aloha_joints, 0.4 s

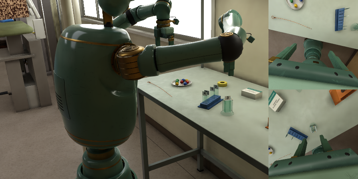R joints 110 39 -87 91 -125 122 -147, 540 -209 197, 0 0 -100, -37 -93 0, 45. L joints 117 29 -81 113 -112 123 -136, 403 85 255, 0 0 -100, 0 -100 0, 110. Torso joints 263. Camera -319 -1151 577, 38 86 -33, 90 -43 -7
[2.050, 0.500, -1.419, 1.974, -1.963, 2.149, -2.366, 1.00, 1.913, 0.686, -1.524, 1.592, -2.180, 2.124, -2.572, 0.41, 0.263]

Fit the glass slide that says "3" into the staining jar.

done
